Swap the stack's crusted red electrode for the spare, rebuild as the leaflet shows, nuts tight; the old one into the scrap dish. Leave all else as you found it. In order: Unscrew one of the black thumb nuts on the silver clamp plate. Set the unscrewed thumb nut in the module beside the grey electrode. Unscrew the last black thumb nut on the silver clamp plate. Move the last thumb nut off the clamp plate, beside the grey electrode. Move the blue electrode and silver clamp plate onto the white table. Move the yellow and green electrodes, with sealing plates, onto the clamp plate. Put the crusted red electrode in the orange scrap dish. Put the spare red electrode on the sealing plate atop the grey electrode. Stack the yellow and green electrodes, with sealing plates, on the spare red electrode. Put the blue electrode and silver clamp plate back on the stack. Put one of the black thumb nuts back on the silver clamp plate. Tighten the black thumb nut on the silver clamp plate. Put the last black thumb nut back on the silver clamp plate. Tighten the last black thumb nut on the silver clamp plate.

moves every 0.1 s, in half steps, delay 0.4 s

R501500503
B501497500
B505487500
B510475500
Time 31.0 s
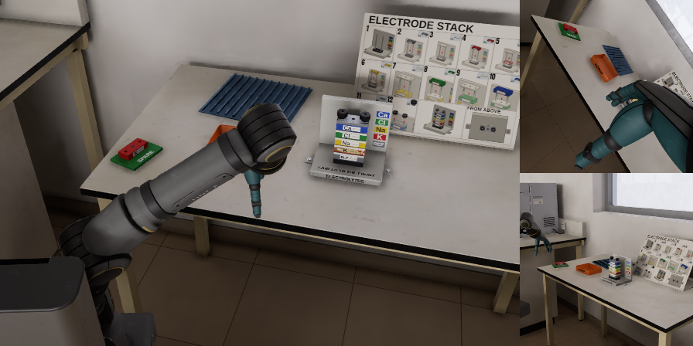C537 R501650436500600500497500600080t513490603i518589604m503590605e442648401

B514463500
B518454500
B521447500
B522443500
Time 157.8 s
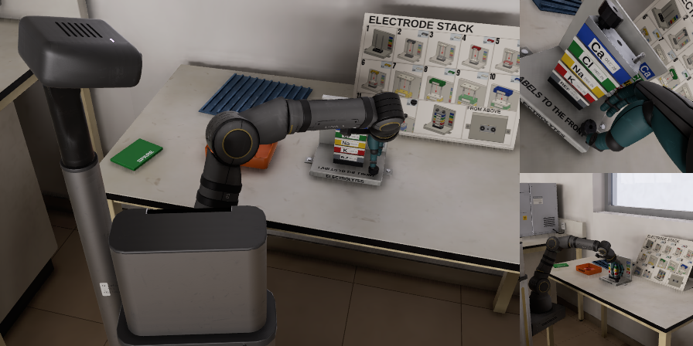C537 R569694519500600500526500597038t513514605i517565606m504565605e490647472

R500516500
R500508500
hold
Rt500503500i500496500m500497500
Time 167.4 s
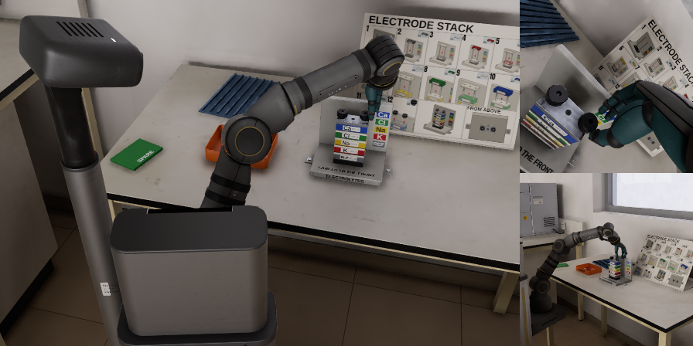C537 R564669533500600500527500596030t503515604i518558606m503557605e493650477

R585502501
R558504533t499500500m499491498
R483504552i498494499e498514528
R426502544i499498500m500499500
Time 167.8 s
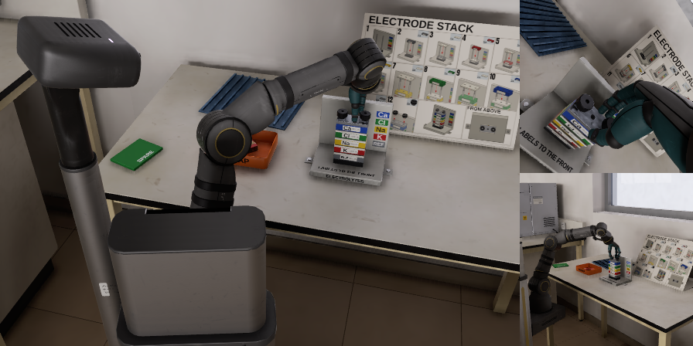C537 R561669528500600500525499597029t514521604i518560606m504566607e490647473

R418498499
R446500465t510507500
R519502448
R575500459t502502500
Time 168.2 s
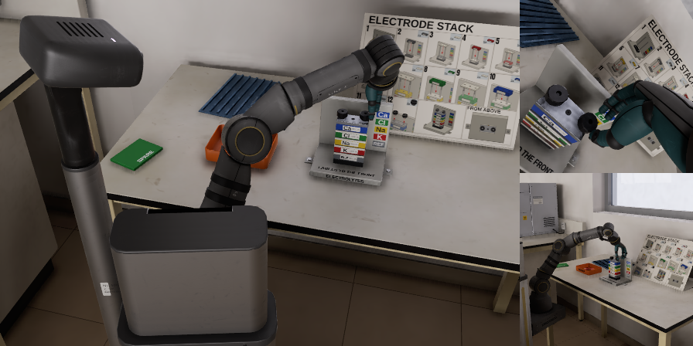C537 R564669533500600499527500596030t504515604i517558605m503558605e493650478

R583502499
R556504532t499500500m499491498
R483502552m500497499
R428500545i500499500
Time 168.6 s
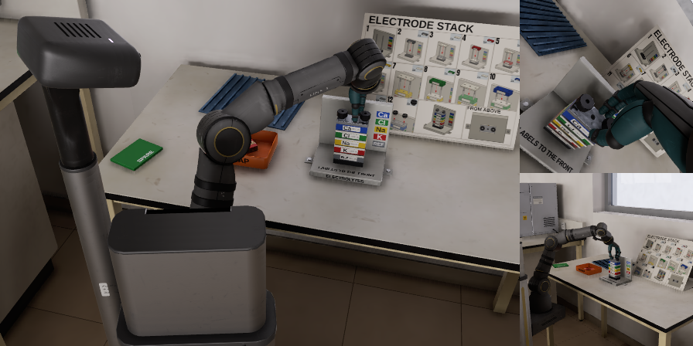C537 R561669528500600501525499597029t513521604i518560606m504566607e490647474

R420498500t501500500m500501500e421460462
R445500464t511507500e441464452
R518502447
R573500458t502502500
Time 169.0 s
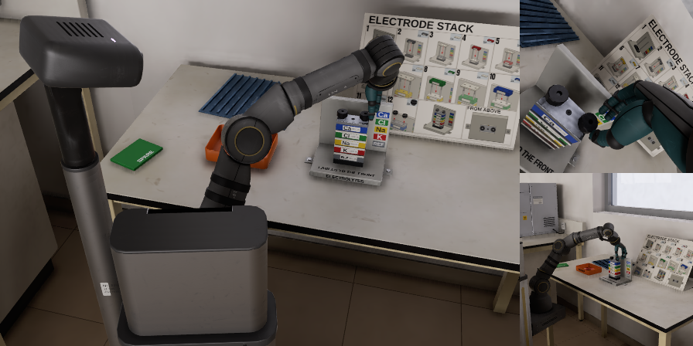C537 R564669533500600500527500596030t503515604i517558605m504557605e493650477

R585502501
R564504530t499500500m499491498
R530504538i499494499
R509502526t499500500i500499500m500499500
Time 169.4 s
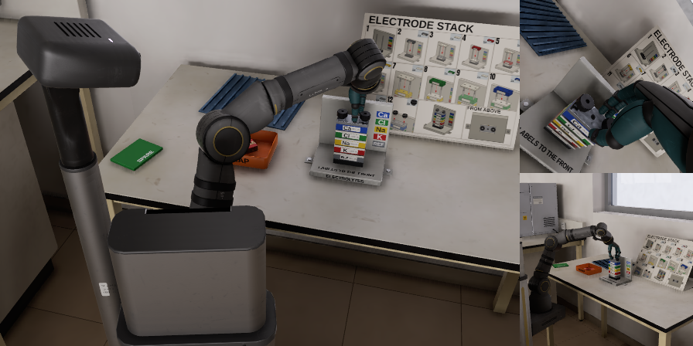C537 R561669528500600501525499597029t514521604i518560606m504566607e489647474

hold
hold
hold
R456500514
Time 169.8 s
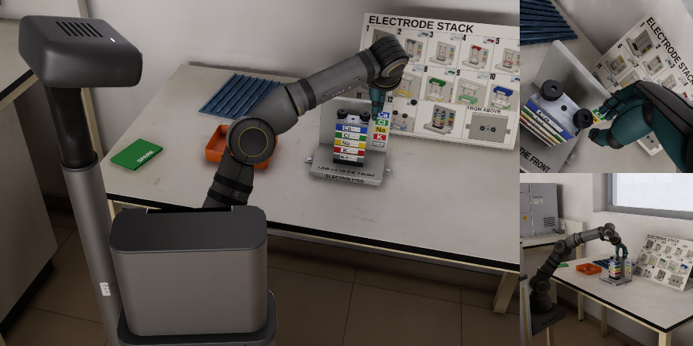C537 R570670532500600500526500597024t513521604i517558605m503557605e499653479

R417500518
R412500493
R440500463t512504501e439462448
R517502448t509507500e499492484
R573500458t502502500e553524525
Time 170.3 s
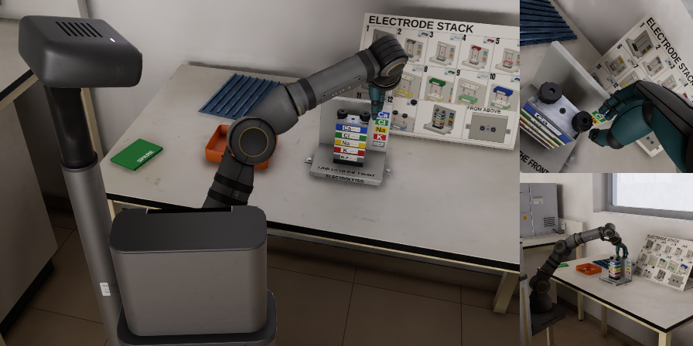C537 R567670533501600500527500596025t507520604i518558606m503558605e493650478

R586502499
R558504533m499491498
R483504552i499494499m500497499
R426502544
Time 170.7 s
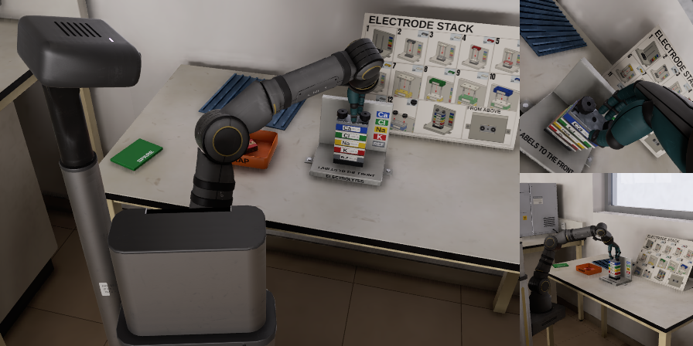C537 R559669528500600501525499597028t514520604i518558606m505564607e489647474

R418498499i500499500m500501500
R446500465t509507500
R519500448t505506500
R575500459t501502500
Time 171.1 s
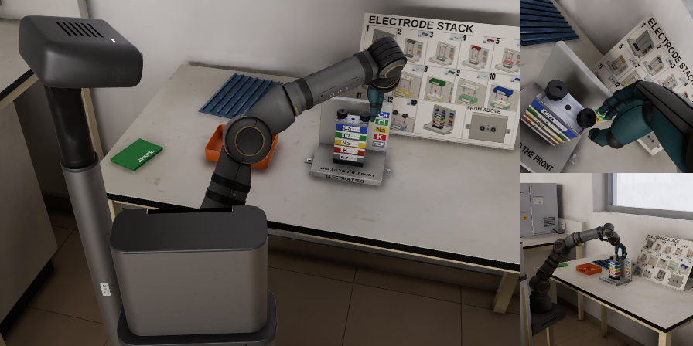C537 R566670533500600499526500596027t507518604i518558605m504558605e492650478

R583502499m499497500
R556504532m499491498
R483502552e497512525
R428500545m500499500e439482497
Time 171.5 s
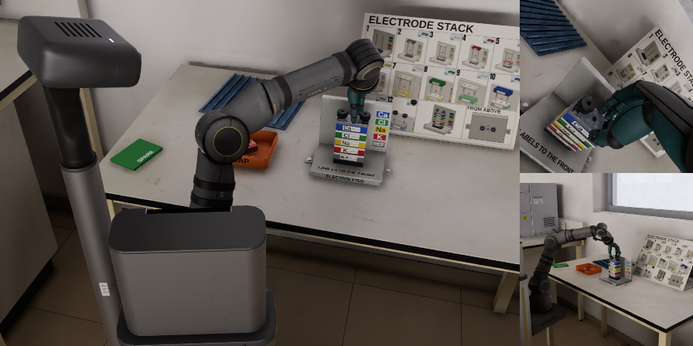C537 R559669528500600501525499597028t513521605i518558606m505565606e489647474

R420498500
R445500464t510507500
R518502447t506506500
R573500458t502502500
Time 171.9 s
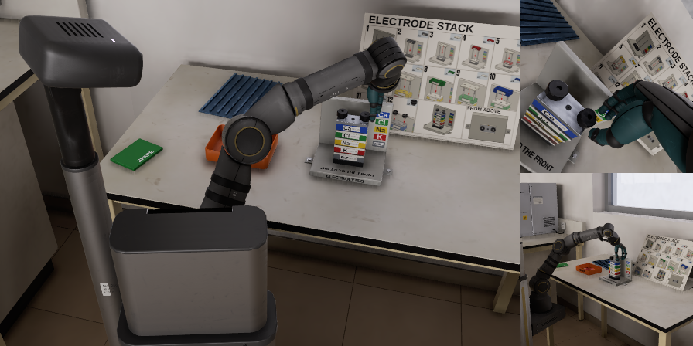C537 R566670533500600499526500596027t507518604i518558606m503557605e492650478

R586502499
R560504532t499500500
R487504550
R429502546
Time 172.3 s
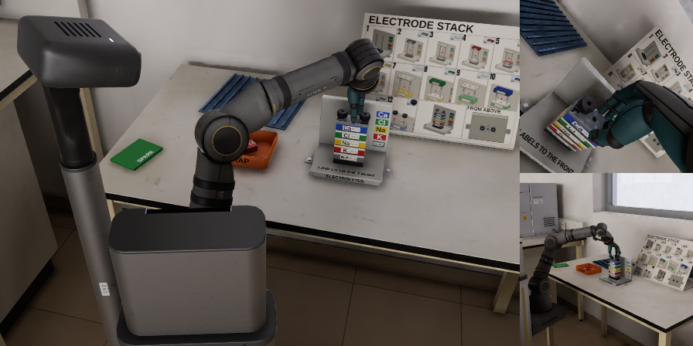C537 R559670528500600501525499597027t513521605i518558606m505563607e489647474

R428500513e432470479
R454500490t513503501
R499500480t515509500
R530500477t504503500
